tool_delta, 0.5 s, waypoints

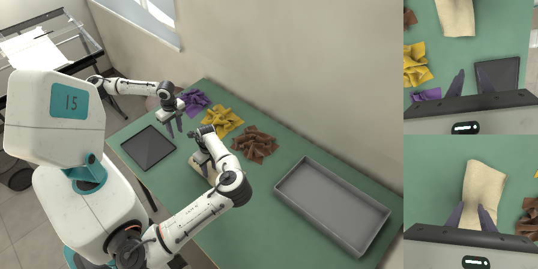R -37 983 626, 0 100 0, 73 0 68, 44. L -191 912 800, 0 100 0, -73 0 -68, 40. Base. Camera 1025, -6 76 65, 100 7 0

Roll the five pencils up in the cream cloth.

R499500496500500500499 B500500500
